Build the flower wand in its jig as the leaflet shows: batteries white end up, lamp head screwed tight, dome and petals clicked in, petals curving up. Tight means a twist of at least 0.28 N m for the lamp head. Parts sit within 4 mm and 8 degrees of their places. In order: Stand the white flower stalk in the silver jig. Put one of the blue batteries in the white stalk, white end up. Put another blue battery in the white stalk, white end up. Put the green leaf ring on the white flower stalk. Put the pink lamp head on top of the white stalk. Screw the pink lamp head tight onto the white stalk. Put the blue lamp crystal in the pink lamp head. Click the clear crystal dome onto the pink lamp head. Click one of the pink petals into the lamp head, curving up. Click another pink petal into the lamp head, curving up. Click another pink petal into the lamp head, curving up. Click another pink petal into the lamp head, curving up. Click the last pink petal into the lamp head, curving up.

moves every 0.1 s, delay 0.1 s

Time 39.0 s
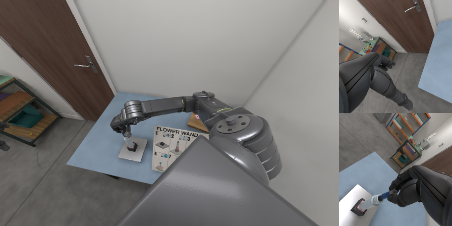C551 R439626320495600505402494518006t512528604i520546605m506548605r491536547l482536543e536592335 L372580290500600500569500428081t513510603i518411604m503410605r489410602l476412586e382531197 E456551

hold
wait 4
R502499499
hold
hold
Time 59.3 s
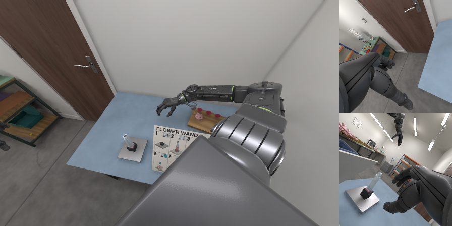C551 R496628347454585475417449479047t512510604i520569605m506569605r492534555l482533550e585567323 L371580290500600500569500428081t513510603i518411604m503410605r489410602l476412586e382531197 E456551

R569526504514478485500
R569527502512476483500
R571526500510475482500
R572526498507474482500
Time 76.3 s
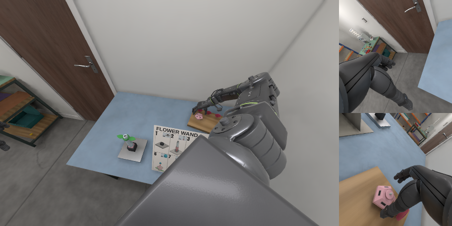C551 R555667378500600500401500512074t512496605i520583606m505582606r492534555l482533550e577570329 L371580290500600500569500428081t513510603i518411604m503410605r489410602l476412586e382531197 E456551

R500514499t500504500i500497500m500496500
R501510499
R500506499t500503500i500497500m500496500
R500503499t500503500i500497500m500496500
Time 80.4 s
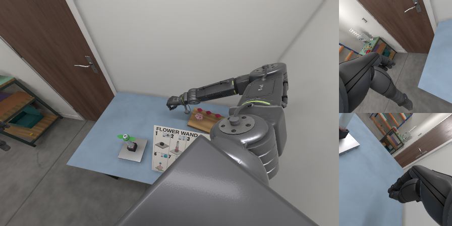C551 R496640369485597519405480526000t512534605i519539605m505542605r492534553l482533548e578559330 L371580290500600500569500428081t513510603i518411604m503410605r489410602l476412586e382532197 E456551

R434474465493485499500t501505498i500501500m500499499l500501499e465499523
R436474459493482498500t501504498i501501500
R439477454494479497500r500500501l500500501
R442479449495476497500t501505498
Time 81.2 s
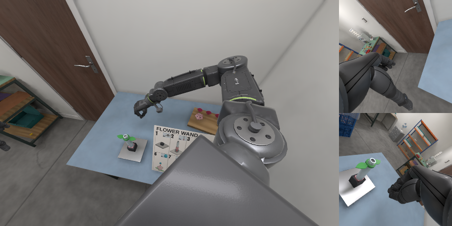C551 R455626339487599500403488481000t512534604i520539605m505542605r491534552l482533547e550559344 L371580290500600500569500428081t513510603i518411604m503410605r489410602l476412586e382531197 E456551

R459492448501470494500e438501507
R466496455502472493500e440501503
R476503467502477494500e452503500
R486509479502483495500
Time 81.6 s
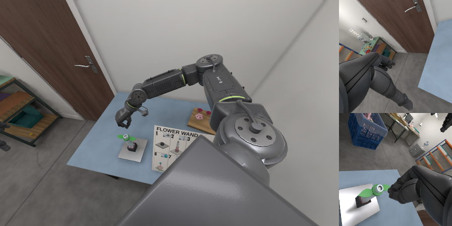C551 R441624323496600498414495449000t512534604i520539605m505542605r492535551l482534546e531560346 L372580290500600500569500428081t513510603i518411604m503410605r489410602l476412586e383532197 E456551

R493513489502490497500
R498514495
R500510498
R501506500
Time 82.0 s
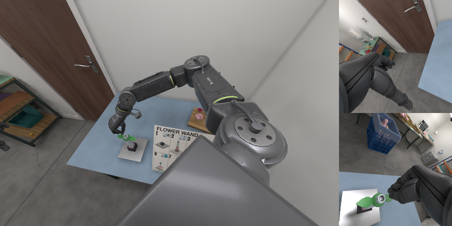C551 R438627319500600500421500439000t512534604i520539605m505542605r492535551l482534546e526561345 L372580290500600500569500428081t513510603i518411604m503410605r489410602l476412586e383531196 E456551

R501502500500500500500
hold
R501499499
hold
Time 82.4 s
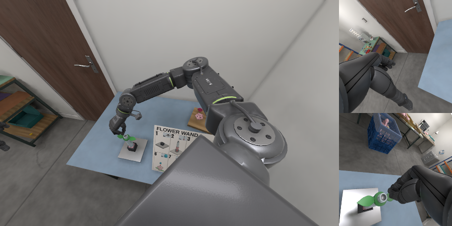C551 R438629319500600500421500439000t512534604i520540605m505542605r492535551l482534546e525562345 L372580290500600500569500428081t513510603i518411604m503410605r489410602l476412586e382531196 E456551

hold
hold
R502499499
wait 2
R502500499
hold
Rt501505499
R501499500
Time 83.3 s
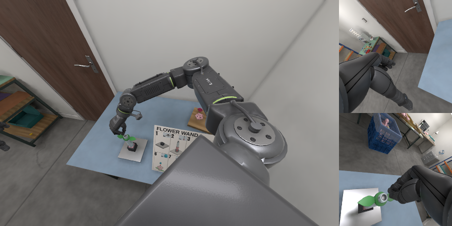C551 R439629319500600500421500439000t512534604i520540605m505542605r492535551l482534546e526562345 L372580290500600500569500428081t513510603i518411604m503410605r489410602l476412586e382531196 E456551

R501498500499501500500
R501494501497503501500t501493501i502511502m500510502r500500501l500500501
R503491503494507502500t500474502i502531503m501527503r500499502
R505490507489512504500t501463500i501539501m500534501r500498503l500500502
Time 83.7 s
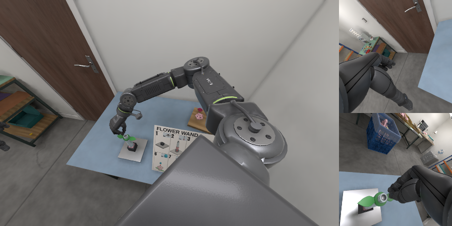C551 R439627319499600497419497441011t512527606i521549607m506553607r492534552l482533547e527562345 L372580290500600500569500428081t513510603i518411604m503410605r489410602l476412586e383531197 E456551

R507493511484517505500t500469499i499530499m500526499r500499503
R511496517480522506500i498516498m499517498
R515499523478526507500i499510497l500500501
R520501532477531508500i500508497m500504499
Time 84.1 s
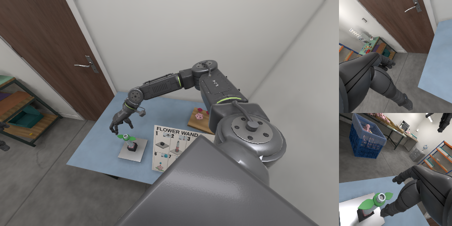C551 R441625324489597477409482464069t512497605i520576608m505581606r492533555l482533549e538566345 L372580290500600500569500428081t513510603i518411604m503410605r489410602l476412586e382531196 E456551

R526504539477535508500i500507498
R532507545478537507500i500505498l501500501e549511488
R537510549481537506500i500504498
R542513551485537505500i501504498
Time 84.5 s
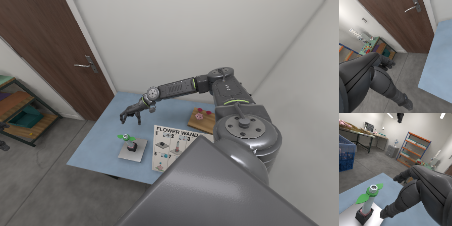C551 R450627337468587462405470510072t512496605i519579607m505582605r492533555l482533550e554570341 L372580290500600500569500428081t513510603i518411604m503410605r489410602l476412586e382531196 E456551

R546517551489535503500i501504498l500499501
R550521549494533501500i501504498
R553524545499530499500i500504498e537507479
R555526540504526496500e533504480
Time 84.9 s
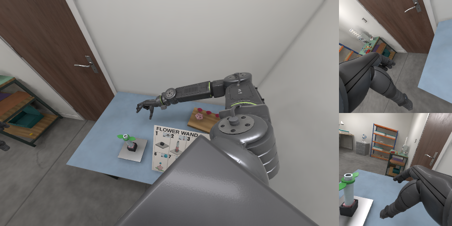C551 R466633355452583470418470548072t512496605i520579607m505582605r492533555l482533550e568572334 L371580290500600500569500428081t513510603i518411604m503410605r489410602l476412586e382531196 E456551

R558527535508521494500i500503498
R559527531511516491500i500503498
R561528527512512489500i500503498
R562527524512507487500i500504498
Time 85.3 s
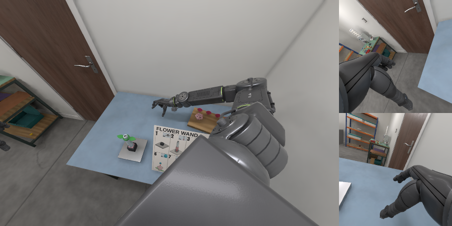C551 R485643367455589489427471562072t512496605i519579607m505582605r492533555l482532550e578572328 L371580290500600500569500428081t513510603i518411604m503410605r489410602l476412586e382531197 E456551

R564527521511503485500i501504498
R566526519511499483500i501504498
R568524517510495482500i501503498
R570522515508491482500i500503498
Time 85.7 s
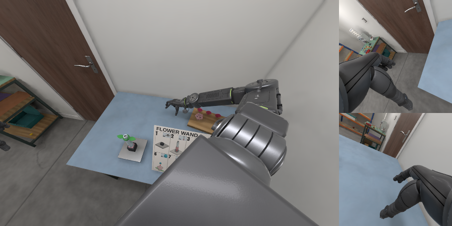C551 R508652375472596501423477560072t512496605i520579607m505582605r492533555l482532550e583570324 L371580290500600500569500428081t513510603i518411604m503410605r489410602l476412586e382531197 E456551

R572519513506486481500i500503498
R573516509503482482500i500504498
R573512506501479483500i500504498
R571508502500477485500i500504498
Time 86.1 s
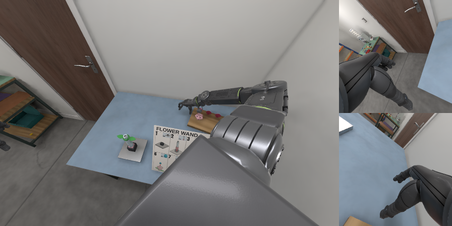C551 R532658379492600502410492543072t512496605i519579607m506582605r492533555l482532550e587569320 L371580290500600500569500428081t513510603i518411604m503410605r489410602l476412586e382531197 E456551

R566505499499476488500i500504498
R555504497498476494500
R542506495498479498500i501503498
R526511495499486501500i501503498
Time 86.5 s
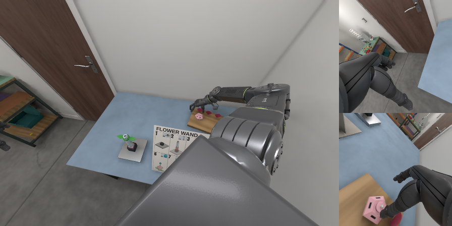C551 R552660379501600501402501518072t512496605i519579607m506582605r492533555l482532550e587573319 L371580290500600500569500428081t513510603i518411604m503410605r489410602l476412586e382531197 E456551

R512515495i501503498
R503512497500497500500i500504498
Ri500504498
Ri500504498
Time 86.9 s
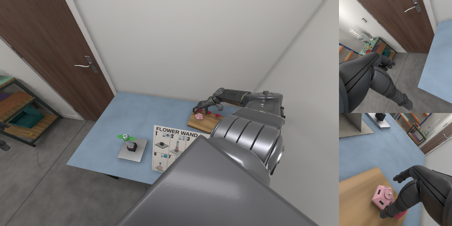C551 R555664378500600500401500511072t512496605i520579607m506582605r492533555l482532550e585579318 L371580290500600500569500428081t513510603i518411604m503410605r489410602l476412586e382531197 E456551

R500500498
Ri500503498
Ri500503498
Ri500503498
Ri501504498
R499498498i501504498
Ri501504498
Ri500504498
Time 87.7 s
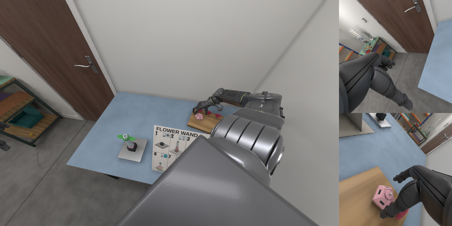C551 R555664378500600500401500511072t512496605i520579607m506582605r492533555l482532550e585579318 L371580290500600500569500428081t513510603i518411604m503410605r489410602l476412586e382531197 E456551

Ri500503498
Ri500503498
Ri500503498
Ri500504498
R500501499500505500500i500504498
R501504499499512500500i501504498
R501508499499514500500i501504498
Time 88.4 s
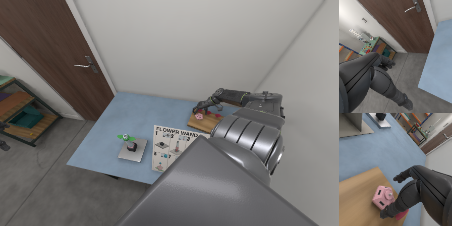C551 R555665378500600500401500514072t512496605i519579607m506582605r492533555l482532550e586579317 L371580290500600500569500428081t513510603i518411604m503410605r489410602l476412586e382531197 E456551

R501512499i501503498
R500515499i500503498
R500515499i500506498m500499500
R499513499t500504500i500504498m500495500
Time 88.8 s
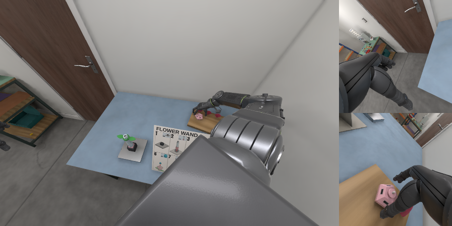C551 R555668378500600499403500524072t512496605i520579607m506582605r492533555l482532550e585581316 L371580290500600500569500428081t513510603i518411604m503410605r489410602l476412586e382531197 E456551

R499510499i500503498
R500506498501500500500i500502498m500495500
R500504498t500503499i500503498m500495500
Rt500503500i500503498m500495500
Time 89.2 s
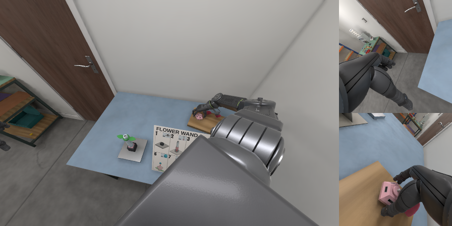C551 R555673378500600499403500524065t512500605i519579607m505577605r492533555l482532550e583586316 L371580290500600500569500428081t513510603i518411604m503410605r489410602l476412586e382531197 E456551

Rt500504500i501506498m500495500
Rt500505500i501508498m500495500
Rm500495500
Rt500504500m500495500
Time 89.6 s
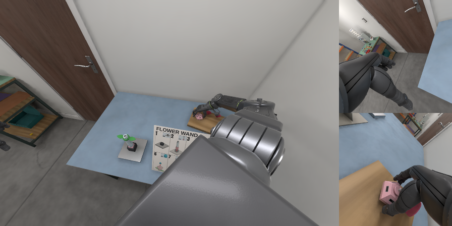C551 R555673378500600500403500524060t512505605i520583606m505571605r492533555l482532550e583586316 L371580290500600500569500428081t513510603i518411604m503410605r489410602l476412586e382531197 E456551

Rt500501500m500499500
Rt500510500i499496501m500496499r500500499l500500499
Rt501518498i499492502m500493498r500500498l501500498
Rt501522498i499490503m500490498r500500497
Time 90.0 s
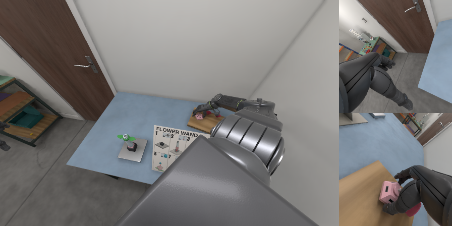C551 R555673378500600500403500524055t513509605i519583606m505571605r492533554l482533550e583586316 L371580290500600500569500428081t513510603i518411604m503410605r489410602l476412586e382531197 E456551

Rt501518498m500488498l501500498
Rt500517498i500493501m500484497r500500498l501500498
Rt500513498i500499500m500489498
Rt500505500i500501500m500496500r500501500l500500501
